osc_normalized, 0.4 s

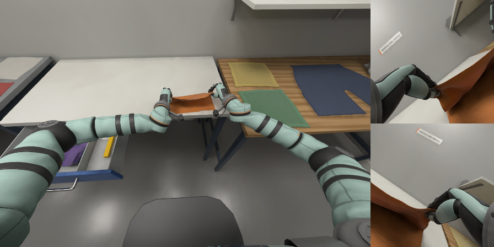R 644 -162 891, 64 34 -68, 72 4 70, 0, tips 13 35 104, 18 42 105, 4 40 105. L 624 42 889, 69 -13 -71, -72 -4 -69, 0, tips 13 -32 105, 17 -41 105, 5 -38 105. Base. Head -3 45. Camera 164 -5 1313, 57 -4 -82, -5 -100 1

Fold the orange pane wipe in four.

[-0.135, -0.027, -0.158, 0.023, -0.253, 0.032, 1.00, 0.000, 0.000, 0.000, 0.000, 0.000, 0.000, 0.000, 0.000, 0.000, -0.160, -0.037, -0.157, 0.012, -0.258, 0.023, 1.00, 0.000, 0.000, 0.000, 0.000, 0.000, 0.000, 0.000, 0.000, 0.000, 0.000, 0.000, 0.000, 0.000, 0.000]
